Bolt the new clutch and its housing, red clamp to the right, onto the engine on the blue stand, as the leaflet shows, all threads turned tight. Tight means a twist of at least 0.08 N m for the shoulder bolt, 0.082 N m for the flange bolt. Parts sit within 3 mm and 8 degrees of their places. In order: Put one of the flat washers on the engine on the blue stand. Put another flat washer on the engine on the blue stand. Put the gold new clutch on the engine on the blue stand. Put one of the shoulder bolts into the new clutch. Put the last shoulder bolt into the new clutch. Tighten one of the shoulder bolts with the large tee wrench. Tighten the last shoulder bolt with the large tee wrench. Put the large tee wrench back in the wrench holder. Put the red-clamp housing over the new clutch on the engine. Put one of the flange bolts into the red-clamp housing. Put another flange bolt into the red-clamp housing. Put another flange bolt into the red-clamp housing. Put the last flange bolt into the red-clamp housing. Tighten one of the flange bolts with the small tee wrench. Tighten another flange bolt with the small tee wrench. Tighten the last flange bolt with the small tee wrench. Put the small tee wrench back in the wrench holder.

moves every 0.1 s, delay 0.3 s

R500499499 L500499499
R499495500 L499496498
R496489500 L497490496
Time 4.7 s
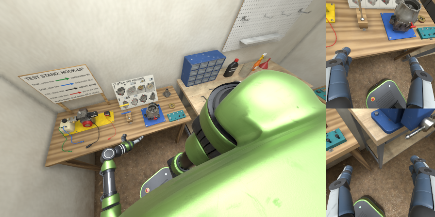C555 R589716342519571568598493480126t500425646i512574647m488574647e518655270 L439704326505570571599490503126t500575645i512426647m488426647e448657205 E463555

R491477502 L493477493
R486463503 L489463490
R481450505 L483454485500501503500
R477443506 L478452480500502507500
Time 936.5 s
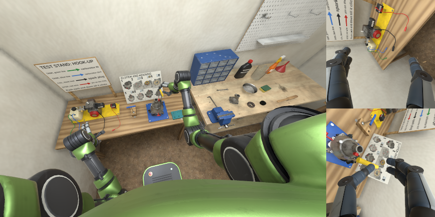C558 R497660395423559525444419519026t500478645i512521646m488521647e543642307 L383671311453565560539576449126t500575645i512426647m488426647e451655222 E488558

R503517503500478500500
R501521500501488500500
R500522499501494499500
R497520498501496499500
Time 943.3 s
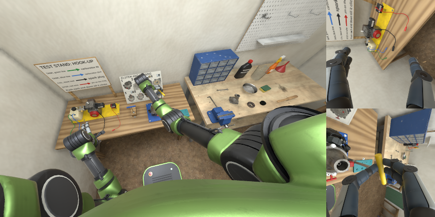C558 R491673402569560541552420530008t500487644i512511646m488513646e512628313 L383671310453565560539576449126t500575645i512426647m488426647e451655222 E488558

Rt500512495i500490496m500487495
Rt500501500i500499500m500499500
Rt500499500i500501500m500501500
Rt500497500i500502500m500502500
Rt500496499i500503499m500503499
Rt500497500i500503500
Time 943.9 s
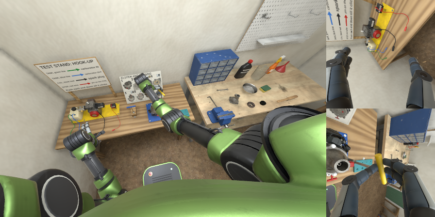C558 R491673402569560541552420530010t500486644i512512646m488514647e512628313 L383671310453565560539576449126t500575645i512426647m488426647e451655222 E488558

Rt500498500i500504500m500503500
Rt500498501i500504501
Rt500498501m500502500
Rt500498501
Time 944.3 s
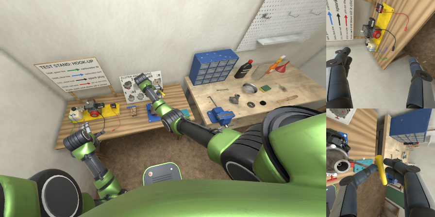C558 R491673401569560541552420530017t500483644i512515646m488517646e512628312 L383671310453565560539576449126t500575645i512426647m488426647e451655222 E488558

Ri500502500
hold
Rt500499500
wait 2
R501499499500499500500
R501499498500498500500
R501498498500496500500
R501498497500493499500
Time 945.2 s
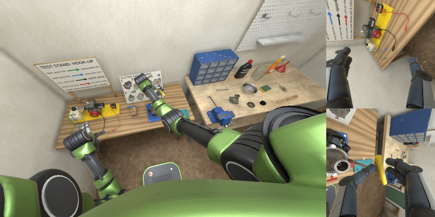C558 R491673401569560541552420530023t500480645i512520646m488520647e512628312 L383671310453565560539576449126t500575645i512426647m488426647e451655222 E488558

R501498497500491499500
R501498496500490499500
R501498497500492499500
R501498498500494499500
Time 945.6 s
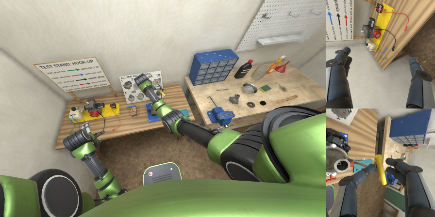C558 R491673401567560544551420532023t500480645i512520646m488520647e512629311 L383671310453565560539576449126t500575645i512426647m488426647e451655222 E488558

hold
R501500498
hold
hold
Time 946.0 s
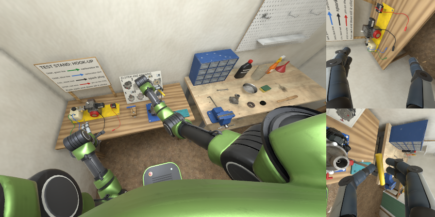C558 R491673401563559550546419537023t500480645i512520646m488520647e514632309 L383671310453565560539576449126t500575645i512426647m488426647e451655222 E488558

R501499499
hold
Rt500504500i500496500m500495500
hold
Rt500504500i500496500m500495500
Rt500504500i500495500m500495500
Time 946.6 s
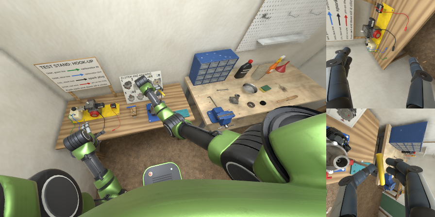C558 R491673401563559551545419537023t500480645i512520646m488519647e514633308 L383671310453565560539576449126t500575645i512426647m488426647e451655222 E488558

Rt500504500m500495500
Rt500504500i500495500m500495500
Rt500500501i500499500m500499500
Rt500510496i500492497m500491496
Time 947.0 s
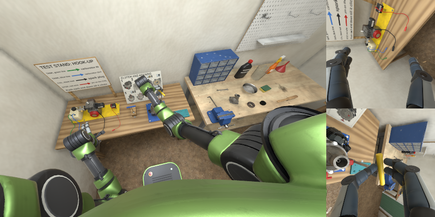C558 R491673401563559551545419537011t500485646i512514647m488513647e514633308 L383671310453565560539576449126t500575645i512426647m488426647e451655222 E488558

Rt500520490i500485493m500483492
Rt500527484i500479490m500478489
hold
Ri500479490m500478489
Rt500525486
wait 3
R501499499500502501500
R501499500500505501500
